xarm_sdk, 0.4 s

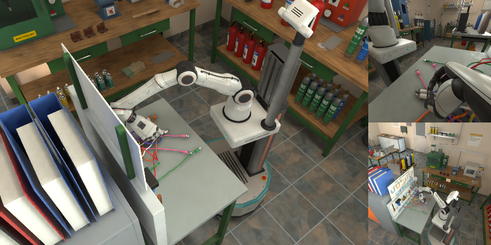R 522 -88 39, -52 -19 -83, -34 94 -1, 0, tips 24 61 153, 28 76 155, 9 62 92, -14 60 83, -30 58 75. Base. Camera 831 953 1409, -26 -58 -77, -92 39 1
arm.set_servo_cartesian([522.2, -88.4, 38.6, -179.6, -33.8, -160.5])
arm.set_gripper_position(0)
arm.move_thumb(24.4, 60.5, 152.9)
arm.move_index(28.2, 76.2, 155.4)
arm.move_middle(8.8, 62.4, 92.4)
arm.move_ring(-13.8, 59.5, 82.7)
arm.move_little(-30.4, 57.9, 75.0)
base.move(0.0, 0.0, 0.0)

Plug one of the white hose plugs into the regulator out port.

arm.set_servo_cartesian([539.9, -84.3, 37.3, -179.6, -33.8, -160.4])
arm.set_gripper_position(96)
arm.move_thumb(24.3, 41.1, 154.4)
arm.move_index(26.2, 92.2, 156.4)
arm.move_middle(8.8, 61.6, 105.4)
arm.move_ring(-14.0, 58.0, 89.3)
arm.move_little(-30.4, 55.3, 83.1)
